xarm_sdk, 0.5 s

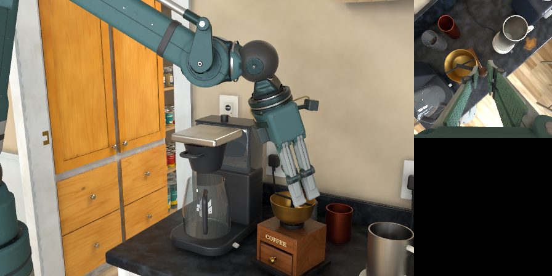R 791 -344 230, 35 1 -94, 4 -100 0, 24. Camera 392 -1193 577, 21 95 -24, 98 -22 -1
arm.set_servo_cartesian([791.0, -343.7, 230.1, -180.0, -20.6, 2.3])
arm.set_gripper_position(124)

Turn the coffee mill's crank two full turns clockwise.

arm.set_servo_cartesian([735.4, -301.2, 230.3, -180.0, -20.0, 2.5])
arm.set_gripper_position(100)
